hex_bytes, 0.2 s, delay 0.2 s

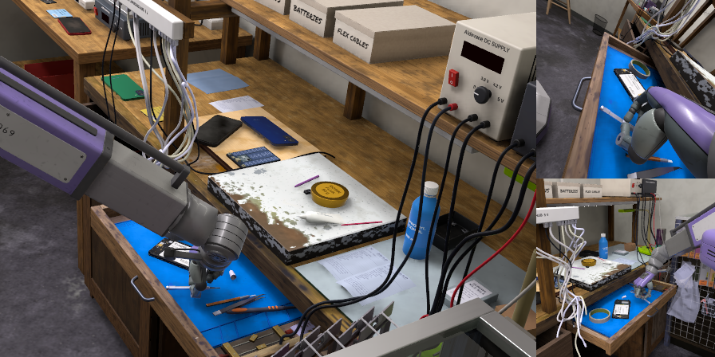R -52 920 1199, -10 99 -2, -14 0 99, 0, tips 18 38 104, 20 54 103, 6 33 80, -8 30 72, -17 31 64. Camera 934, 5 48 88, 99 -10 0

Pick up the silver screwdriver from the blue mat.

7FE7FC7FC800800800FE980080080080080080080D7F67D98027F67DE8047FE7DF
